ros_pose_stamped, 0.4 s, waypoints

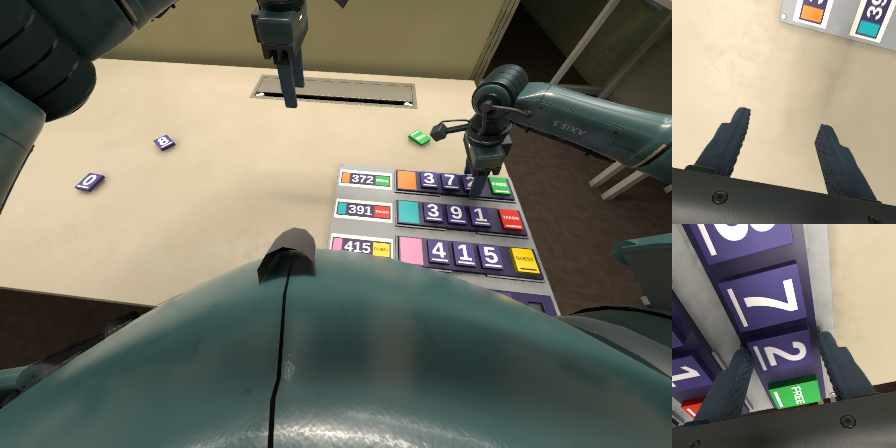R 430 -377 34, -5 -25 -97, 97 -26 1, 58. L 549 1 207, 0 0 -100, -97 26 -1, 58. Base. Head -8 58. Camera 98 -10 448, 53 -8 -85, -14 -99 0
right_pose: {position: {x: 0.4295, y: -0.3768, z: 0.0339}, orientation: {x: 0.787, y: 0.604, z: -0.099, w: 0.083}}
right_gripper: {position: 0.0577}
left_pose: {position: {x: 0.5491, y: 0.0012, z: 0.2071}, orientation: {x: -0.608, y: 0.794, z: -0.002, w: 0.001}}
left_gripper: {position: 0.0576}
base: {forward: 0.0000, left: 0.0000, turn_left: 0.000}
head: {pan: -0.144, tilt: 1.007}

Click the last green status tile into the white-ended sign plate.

right_pose: {position: {x: 0.4358, y: -0.3746, z: 0.0546}, orientation: {x: 0.776, y: 0.617, z: -0.097, w: 0.088}}
left_pose: {position: {x: 0.5489, y: 0.0010, z: 0.2071}, orientation: {x: -0.608, y: 0.794, z: -0.002, w: 0.001}}
base: {forward: -0.0001, left: -0.0001, turn_left: 0.000}
